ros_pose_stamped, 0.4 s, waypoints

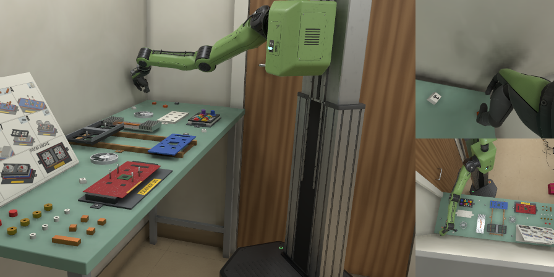R 413 -739 69, -35 -18 -92, 33 -94 6, 13, tips 17 27 106, 17 67 108, 6 43 75, -10 40 66. Base. Camera 850 1318 454, -34 -90 -28, -94 34 3
pose: {position: {x: 0.4134, y: -0.7395, z: 0.0690}, orientation: {x: 0.966, y: 0.160, z: -0.192, w: 0.064}}
gripper: {position: 0.0127}
thumb: {thumb_x: 0.0172, thumb_y: 0.0274, thumb_z: 0.1063}
index: {index_x: 0.0174, index_y: 0.0667, index_z: 0.1076}
middle: {middle_x: 0.0062, middle_y: 0.0435, middle_z: 0.0745}
ring: {ring_x: -0.0102, ring_y: 0.0397, ring_z: 0.0663}
base: {forward: 0.0000, left: 0.0000, turn_left: 0.000}

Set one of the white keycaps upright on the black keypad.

pose: {position: {x: 0.4654, y: -0.6837, z: 0.0165}, orientation: {x: 0.971, y: 0.191, z: -0.137, w: 0.040}}
gripper: {position: 0.0131}
thumb: {thumb_x: 0.0172, thumb_y: 0.0273, thumb_z: 0.1059}
index: {index_x: 0.0174, index_y: 0.0667, index_z: 0.1075}
middle: {middle_x: 0.0062, middle_y: 0.0435, middle_z: 0.0747}
ring: {ring_x: -0.0102, ring_y: 0.0393, ring_z: 0.0667}
